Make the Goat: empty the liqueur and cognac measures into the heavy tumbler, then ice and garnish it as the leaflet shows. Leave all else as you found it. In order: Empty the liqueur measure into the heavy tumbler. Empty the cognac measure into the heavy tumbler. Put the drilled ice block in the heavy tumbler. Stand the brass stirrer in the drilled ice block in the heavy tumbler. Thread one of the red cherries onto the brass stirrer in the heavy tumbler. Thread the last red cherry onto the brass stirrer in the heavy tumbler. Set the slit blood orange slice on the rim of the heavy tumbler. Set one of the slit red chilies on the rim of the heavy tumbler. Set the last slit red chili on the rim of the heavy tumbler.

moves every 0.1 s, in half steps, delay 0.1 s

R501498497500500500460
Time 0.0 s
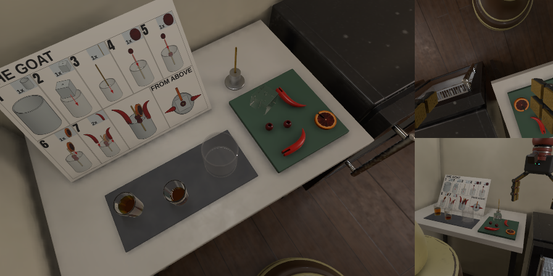C566 R608592299500600501402500478132e592468211

R473504492504502499460
R428512484510506500460
R398518476514508500500
R390520474514510500500
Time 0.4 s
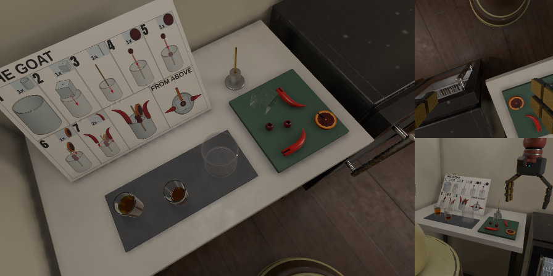C566 R596595297501600507402502482129e588467206

R392522475514510503460
R395522478514508503460
R396522477514508503460
R395522478515508504461
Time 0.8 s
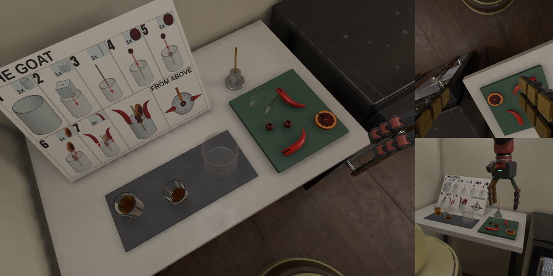C566 R575600292503599515401505489101e584466201

R395522478515508504500
R395522475514508503500
R395522475514508503500
R395522478514508503500
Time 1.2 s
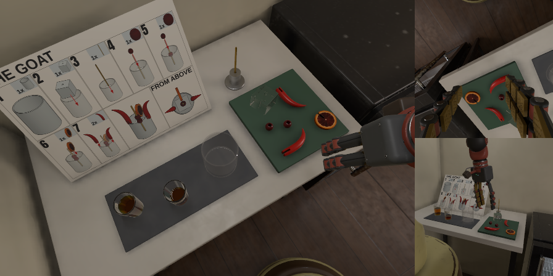C566 R553605287504597526400505496067e580468198

R395520478515508504500
R396522477515508504500
R396522477514508503500
R396522477512508504500
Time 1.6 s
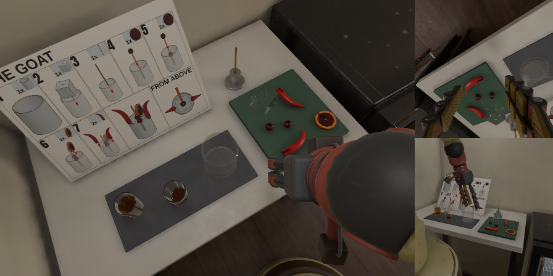C566 R527611282506593537400505504066e571473200

R395522478512508504500
R395522478514508503500
R395522478514508503500
R396522477514508503500
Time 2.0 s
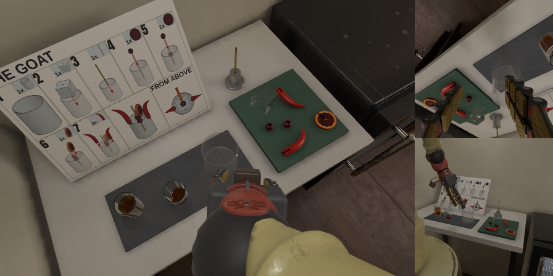C566 R504616278509589545401504512066e558480203

R397522479514508503500
R397520479516508501500
R397520479516508501500
R397522479514508503500
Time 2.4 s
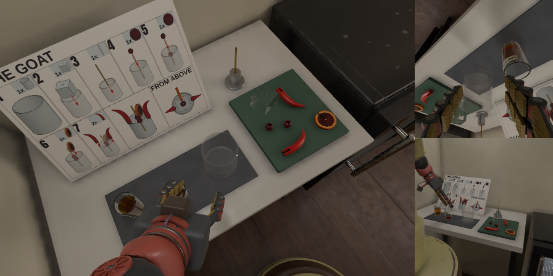C566 R481621273512583554402502519066e540490204

R424516482509506503500
R467504491
hold
R507494500
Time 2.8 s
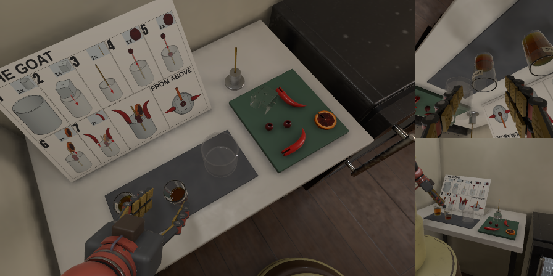C566 R471624271513581557402501522066e533494204

hold
hold
hold
R502496499
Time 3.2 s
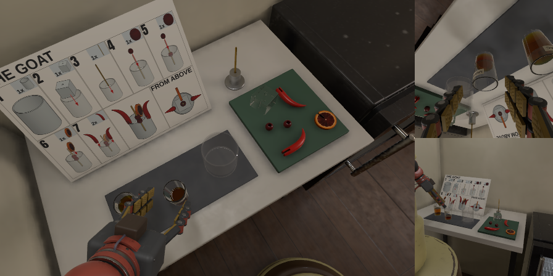C566 R471624271513581557402500522066e533495204

hold
R503494498
hold
hold
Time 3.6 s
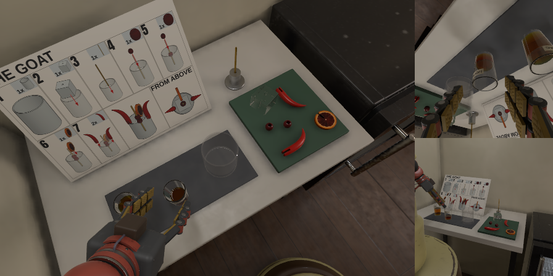C566 R471623271513581557402500522066e533494204

R504524512
R504550524502500499500
R505562528
R505554525
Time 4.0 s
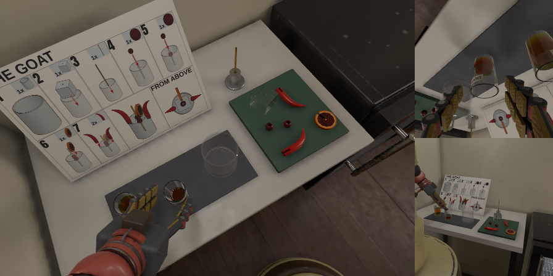C566 R471631274514581557402501522066e530498206

R509550523
R509544520
R507526510
hold
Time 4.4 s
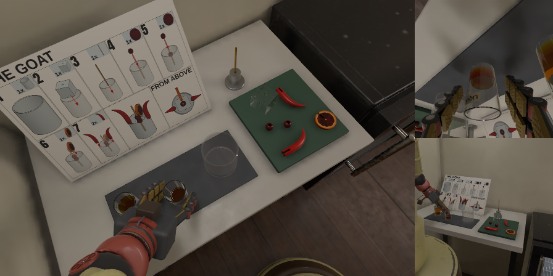C566 R472642279514581557402501522066e525506211

R502494499
R502496499501500502473
hold
hold
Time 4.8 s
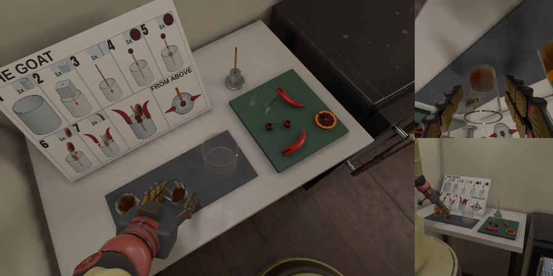C566 R472642279513581558402500522066e525506211

hold
hold
hold
hold
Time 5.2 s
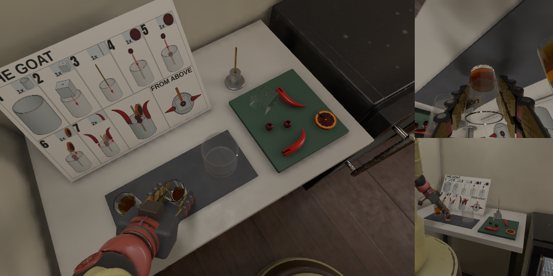C566 R472642279513581558402500522047e525506211

hold
hold
R504496499500500500492
hold
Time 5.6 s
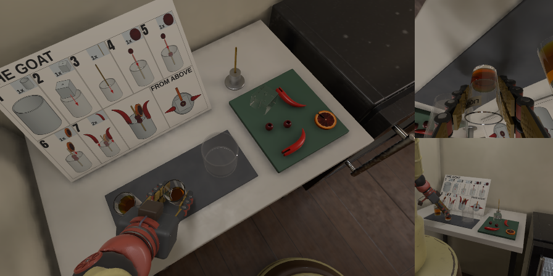C566 R472642279513581558402500522046e525506211

hold
R502496499
hold
hold
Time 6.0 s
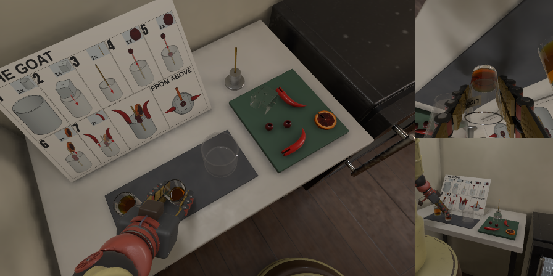C566 R472642279513581558402500522046e525506211

hold
hold
hold
R503494498
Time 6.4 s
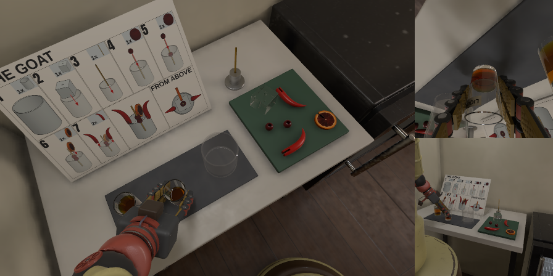C566 R472642279513581558402500522046e525506211

R506492498
hold
R503496498
hold
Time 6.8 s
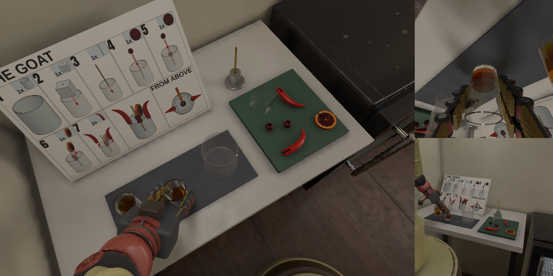C566 R473642279513581558402500522046e525506211

R502492499
R503470501498502501500
R506448501497506502500
R512442506493514505500
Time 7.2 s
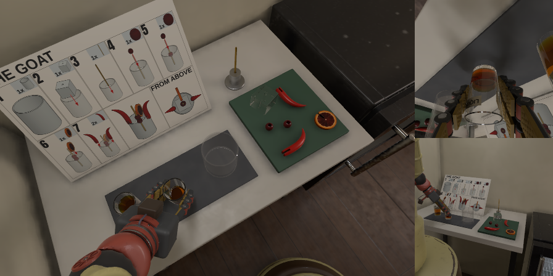C566 R472637280513581557403500524046e528503210

R518452512490524507500
R517460515486530507500
R519466516484530509500
R519468516486530507500
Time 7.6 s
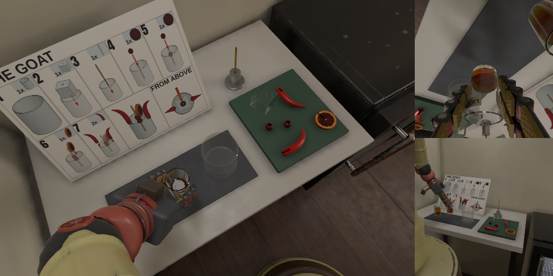C566 R476629282518586547408498539046e531498212

R519468516487530509500
R519468513487530509500
R522470514486530507500
R521472517486530507500
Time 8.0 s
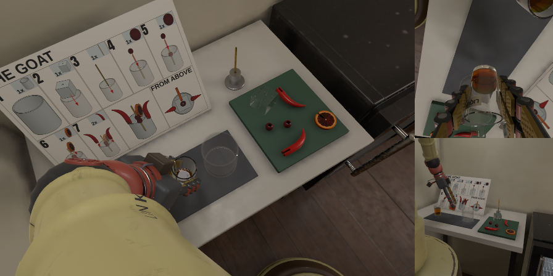C566 R479623286521592533419497559046e534495217

R522476521487528509500
R525488522489524508500
R526500521492518506500
R516502513
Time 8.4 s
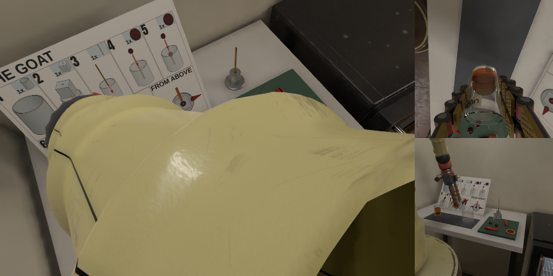C566 R484621291521596519433500574046e537494223

R507498503500502500500
hold
hold
R506500501489500512500
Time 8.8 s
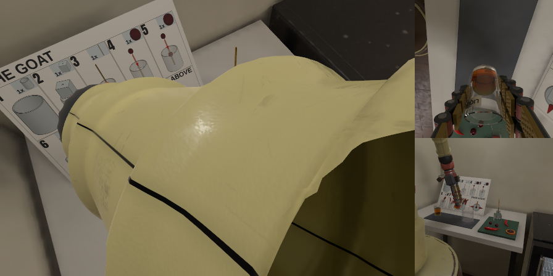C566 R485621292521596519434500575046e537494224

R508502504480500524500
R512502506475500530500
R511500505475500530500
R511500505476502529500
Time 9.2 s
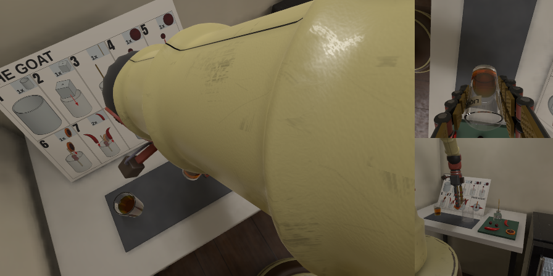C566 R486622293503600502434500575046e544492228

R508498504476502529500
R508498504475500530500
R508496504475500530500
R508494504476500529500
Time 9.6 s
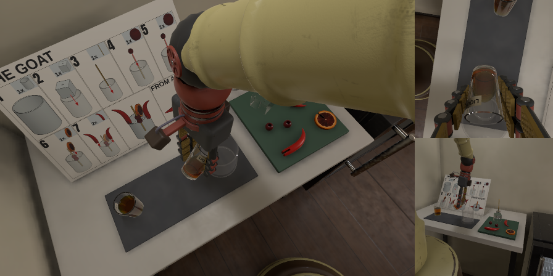C566 R487622294482597484434500575046e549494235

R507494503476500529500
R506492501475502530500
R507492503475502530500
R508492504476500529500
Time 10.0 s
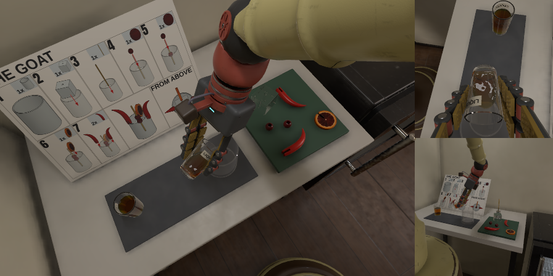C566 R488622295463587467434500575046e554498243

R508492502476500529500
R508490502475500530500
R509490503475500530500
R510492508476500529500
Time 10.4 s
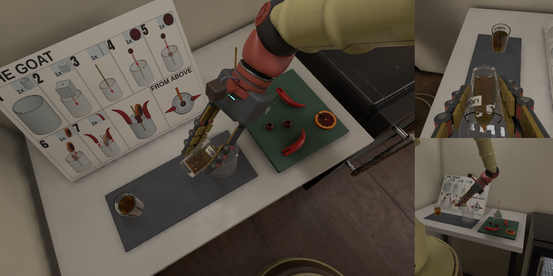C566 R490621296446570453434500575046e558506253

R510492508475502527500
R511492505473502528500
R512490504475500530500
R513492505478500528500
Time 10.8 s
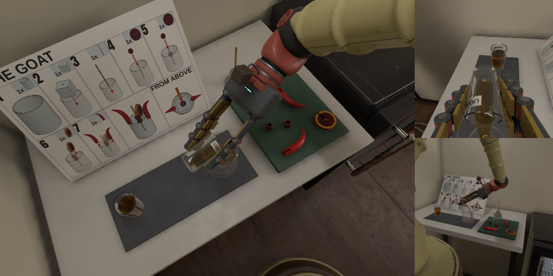C566 R492619298434548442434500575046e561516263

R512492506480500524500
R507492503485500517500
R504494499491500511500
R504494499493502507500
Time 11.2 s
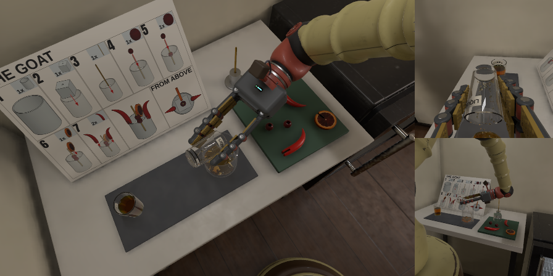C566 R493619299429533437434500575045e563523268

R506496498493500507500
R504496499493500507500
R504496502495500506500
hold
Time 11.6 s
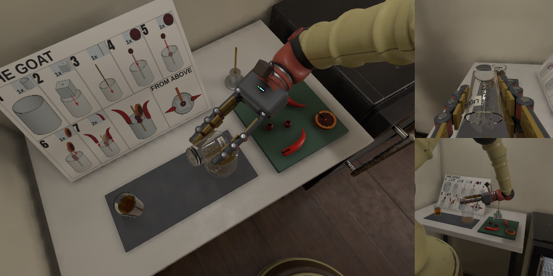C566 R493618299428525436434500575045e563527271

R503496498499500503500
R502494496
hold
hold
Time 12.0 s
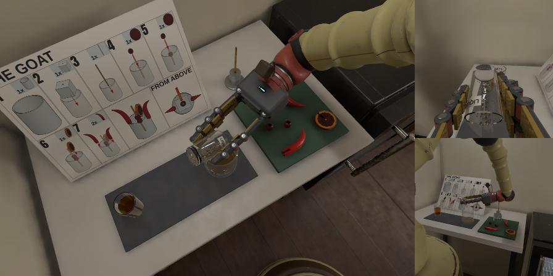C566 R493618299427524436434500575045e563528271

hold
hold
hold
hold
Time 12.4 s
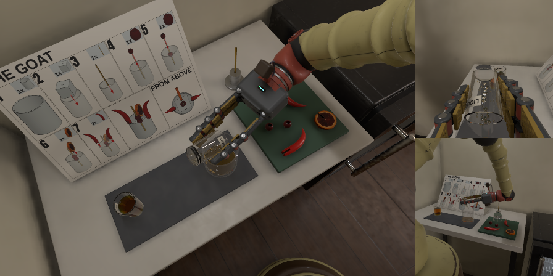C566 R493618299427524436434500575045e563528271

hold
hold
hold
hold
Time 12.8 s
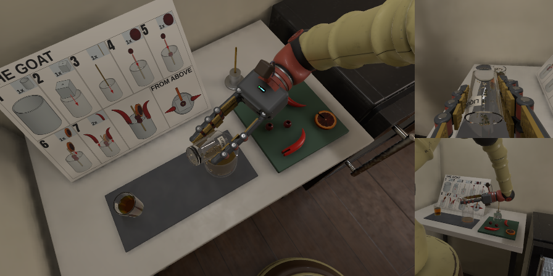C566 R493618299427524436434500575045e563528271

hold
hold
hold
R498496494513498494500
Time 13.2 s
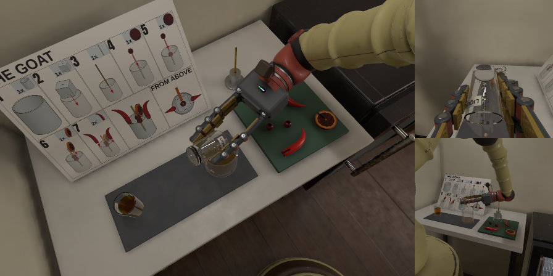C566 R493618299427524436434500575045e563528271

R493498490526494485500
R491496487532492480500
R491496487532492480500
R492496489531492481500
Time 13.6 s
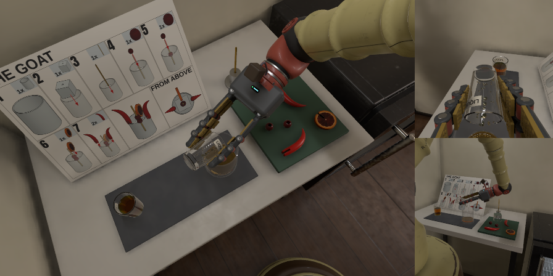C566 R491619297434546440430493571045e561517264

R493498490531492481500
R492498489531492481500
R492496489532492480500
R493494490532492480500
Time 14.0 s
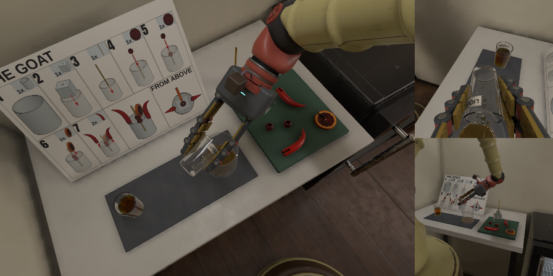C566 R489619295444564448425488566045e558509257

R493494490531492481500
R493496490531492481500
R494496492531492481500
R493494493532492483500
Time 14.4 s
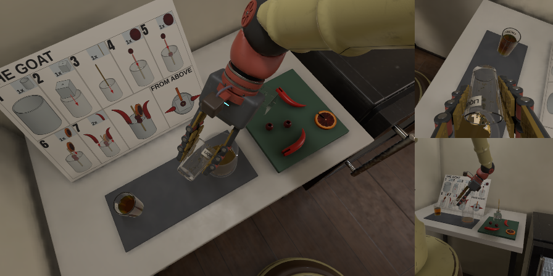C566 R487619293457582462420485558045e556500246

R493494490531492481500
R495494489531492481500
R493496490531492481500
R493500490531492481500
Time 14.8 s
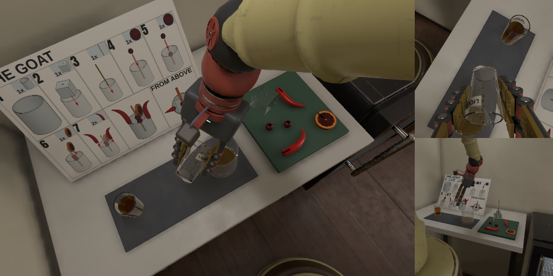C566 R485619292471594481415483550045e553493235

R492502489531492481500
R490506485531492481500
R489510484531492481500
R487514485531492481500
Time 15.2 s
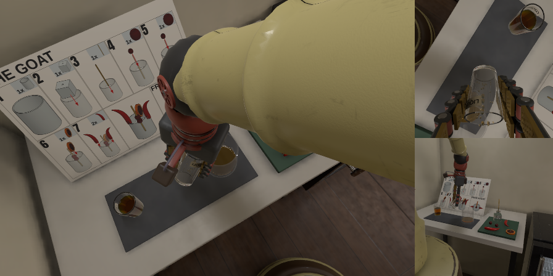C566 R483621290485599502410485541045e550490226

R486518483531492481500
R485520481532492483500
R484524477532492483500
R484526477531492481500
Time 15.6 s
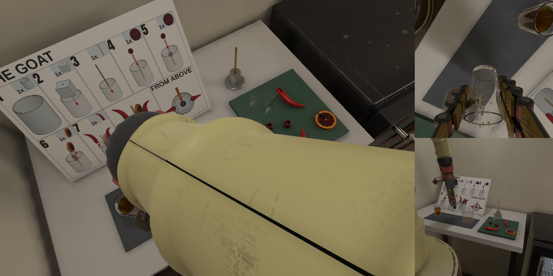C566 R479625286497597524406489533045e544490219

R484528477532492480500
R484530480532492480500
R485530479531492481500
R487536482527492486500
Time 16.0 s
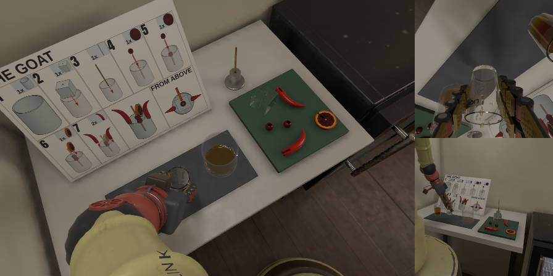C566 R474633281510587548403497525045e533499212

R490544485524494488500
R499540491
R502526496505500497500
R504510499
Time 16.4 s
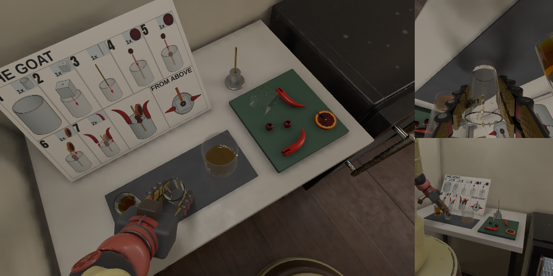C566 R472641279513581557402500522045e528506210

hold
hold
hold
hold
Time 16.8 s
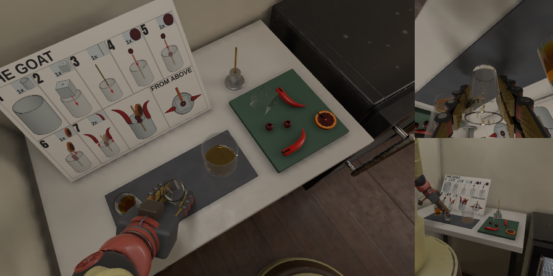C566 R472642279513581558402500522045e527508210

R503498498500500500521
hold
hold
hold
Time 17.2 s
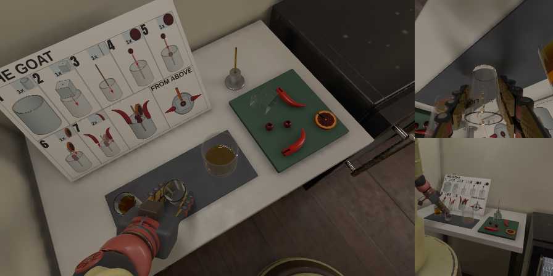C566 R472642279513581557402500522045e527508210

hold
hold
hold
hold
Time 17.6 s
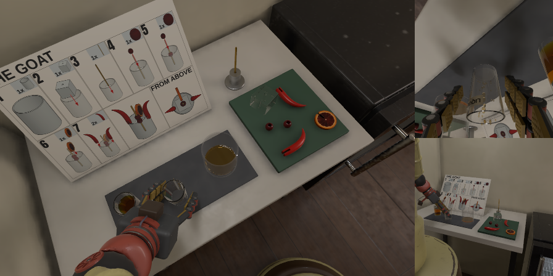C566 R472642279513581557402500522067e527508210

hold
hold
R500462490
R497430478
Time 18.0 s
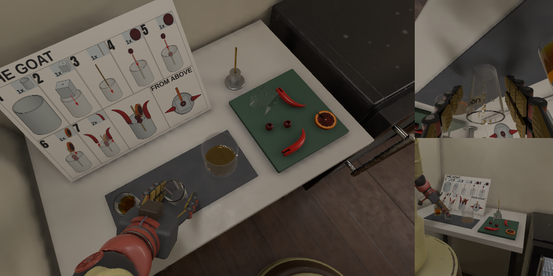C566 R472642279513581557402501522067e527508210

R489414471
R482422471
R457440474
R435458472
